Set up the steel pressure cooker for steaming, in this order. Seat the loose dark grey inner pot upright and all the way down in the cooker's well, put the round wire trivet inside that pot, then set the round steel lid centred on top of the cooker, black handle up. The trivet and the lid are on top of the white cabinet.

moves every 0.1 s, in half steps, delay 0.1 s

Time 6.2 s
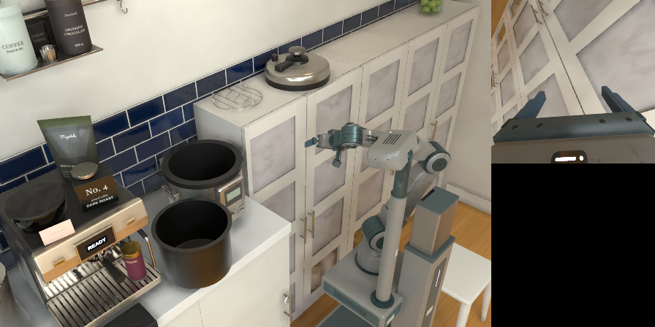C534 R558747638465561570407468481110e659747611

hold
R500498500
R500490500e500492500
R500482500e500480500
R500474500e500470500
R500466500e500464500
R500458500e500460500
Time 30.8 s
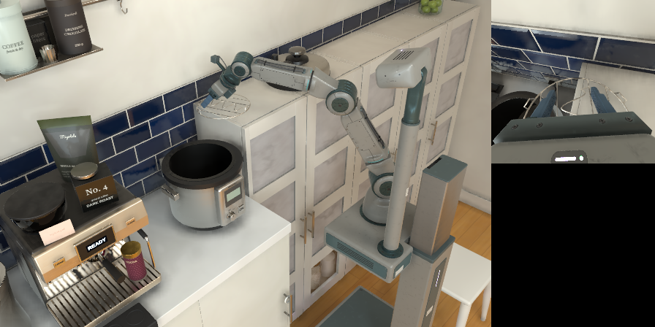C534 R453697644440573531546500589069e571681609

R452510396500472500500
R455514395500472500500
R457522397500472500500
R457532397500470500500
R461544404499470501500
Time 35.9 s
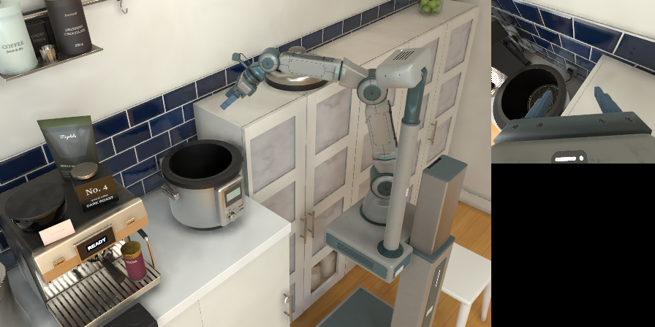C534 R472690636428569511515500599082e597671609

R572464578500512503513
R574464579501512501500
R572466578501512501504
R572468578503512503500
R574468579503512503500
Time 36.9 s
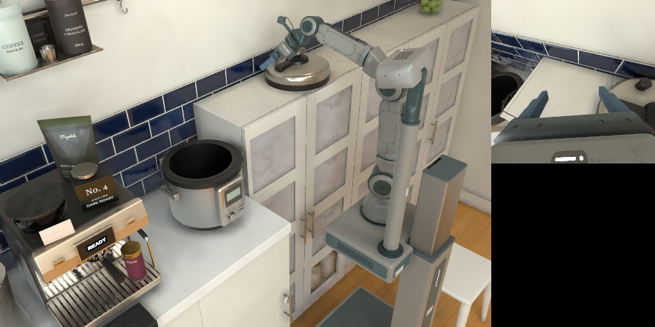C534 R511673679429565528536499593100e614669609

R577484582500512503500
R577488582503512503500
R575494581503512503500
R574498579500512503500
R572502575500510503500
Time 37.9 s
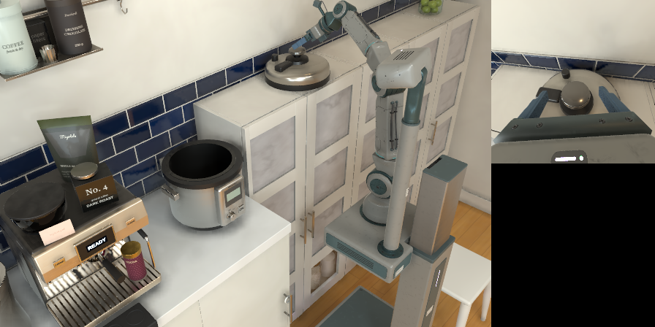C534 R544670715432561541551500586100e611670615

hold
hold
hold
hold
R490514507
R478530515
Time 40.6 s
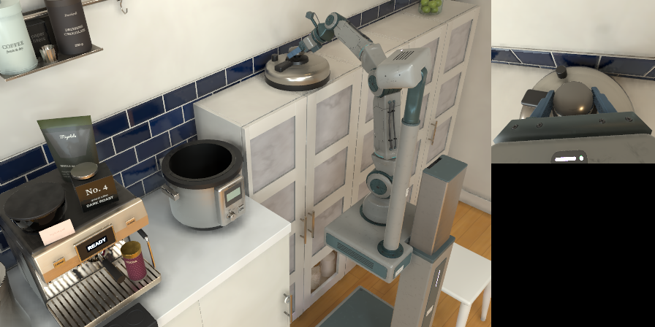C534 R538682720433562540552500586071e608670617

R506444497
R504464496
R503484497
hold
hold
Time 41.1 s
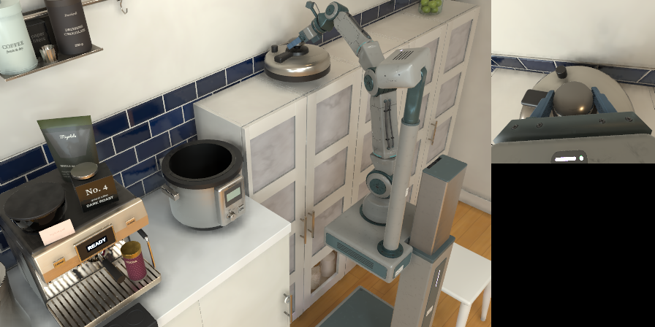C534 R538672720433562541552500585071e606671620

hold
hold
R503492497
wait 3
R485492472500498500500
R468490446500494500500
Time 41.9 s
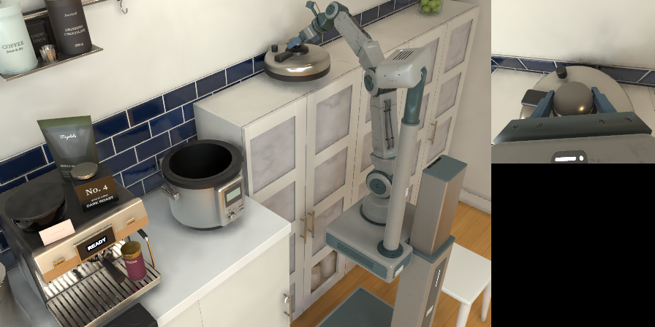C534 R538672720433562541552500585071e606671620

R450488418501492501500
R442488407501490501500
R437488403499488501500
R436488405499488501500
R433488408500488500500
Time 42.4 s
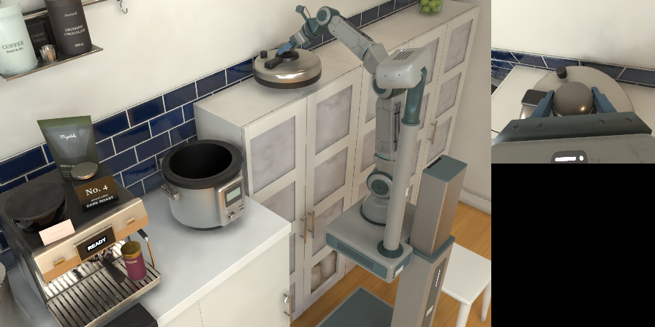C534 R525671700430562536546500589071e612669612

R433490408500488500500
R432488409499488501500
R432488409500488503500
R432488409501488501500
R432490409500488500500
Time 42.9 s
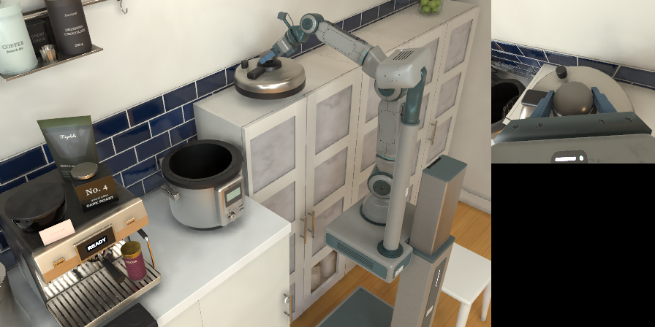C534 R506669675427561529537500593071e613669609

R430490411500488500500
R430490411500490500500
R430492411500490500500
R429492409500488503500
R429492412500488503500
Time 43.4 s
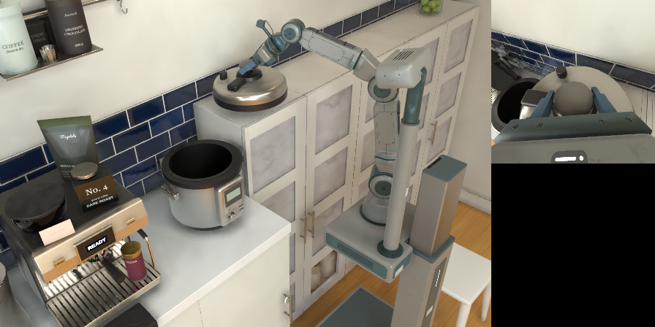C534 R487668651425562522528500596071e605670609

R432492412500488500500
R432494412500488500500e440512491
R430496411500488503500
R430498408500486503500
R433502410500486500500
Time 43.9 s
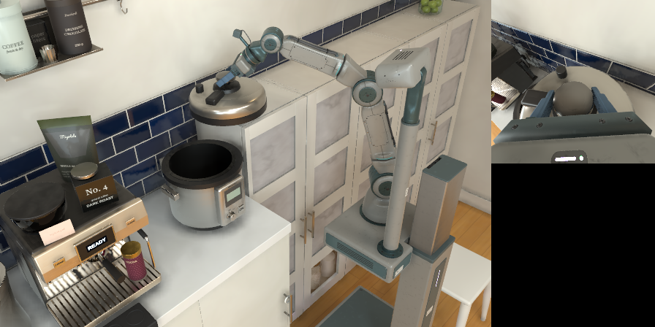C534 R467668626422562514518500598071e590673608

R433512413500486500500
R438524414500486503500
R446540417500486503500
R458556425500484500500
R471574443500484500500
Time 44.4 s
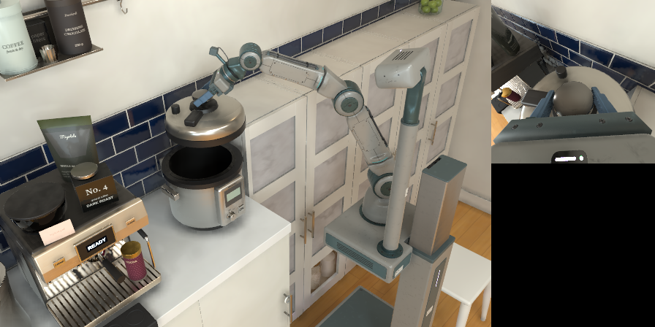C534 R449675602421561504505500600071e574679603

R486584459500486500500
R501568476500488500500
R508546488500492500500
R510520498
R507504501
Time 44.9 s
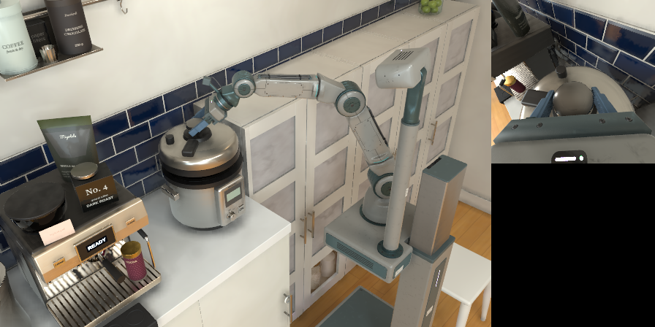C534 R444694592422562494493500600071e576678603

R506494500
hold
R504494501
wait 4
R506492503
hold
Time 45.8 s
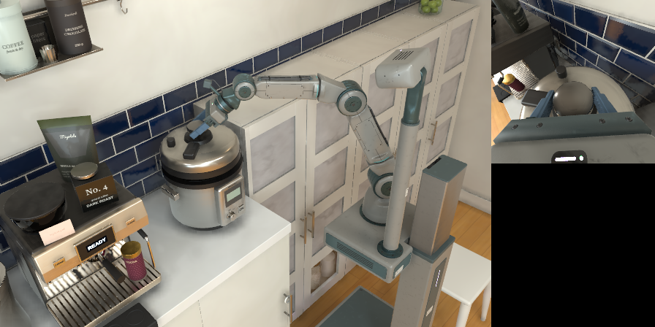C534 R444696592422562494493500600071e577678603

hold
hold
R506508500
R504520501
R504522501
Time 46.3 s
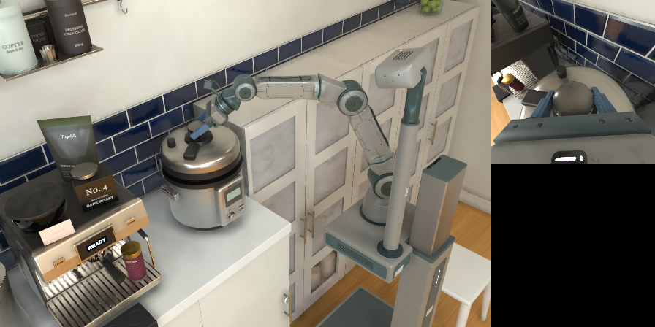C534 R445698592422562494493500600071e577677603

R504512501
R506504500
hold
hold
R503502500500500500529
hold
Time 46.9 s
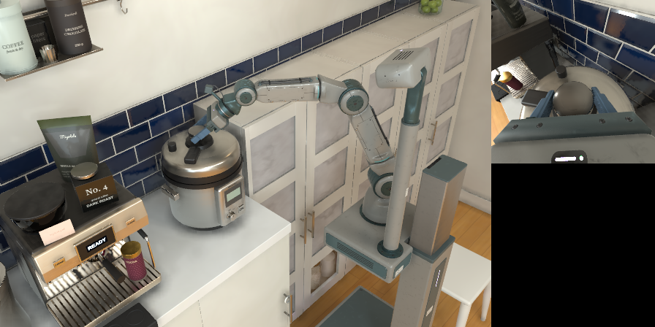C534 R445701592421562494493500600071e578677603

hold
hold
R501500501
R523486502
R545470504
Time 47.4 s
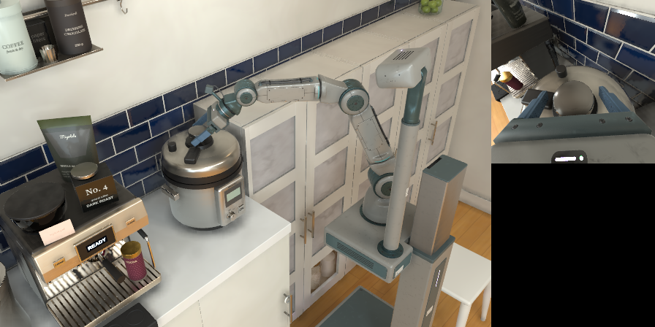C534 R445701592421562494493500600100e578677603

R570454505
R582444506
R585442505
R581446507
R564458505
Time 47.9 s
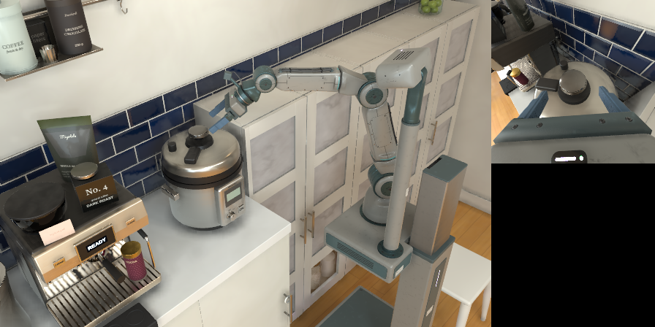C534 R463689593421561494493500600100e595671604

R544470503
R521484501
hold
hold
hold
hold
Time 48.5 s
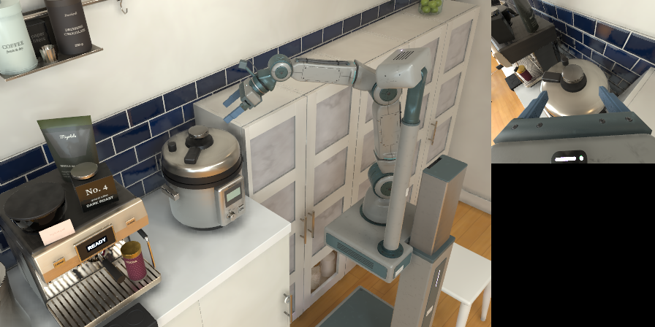C534 R473682594421562494493500600100e604670604

hold
R499500501
R497500500
hold
R500500500
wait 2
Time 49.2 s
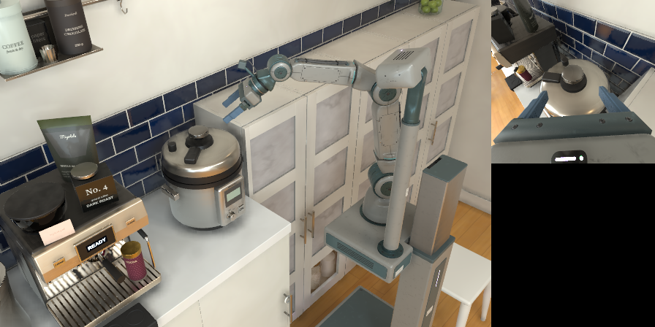C534 R473682594421562494493500600100e604670604

hold
hold
hold
hold
hold
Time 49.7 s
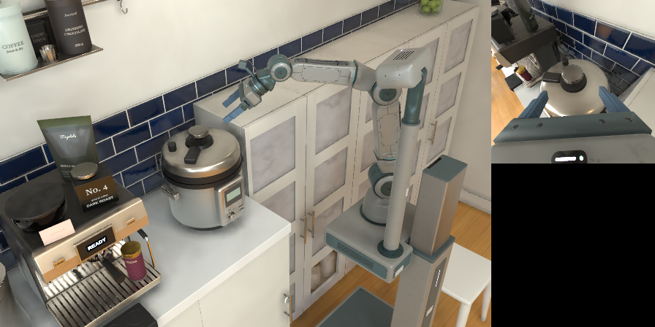C534 R473682594421562494493500600100e604670604

done
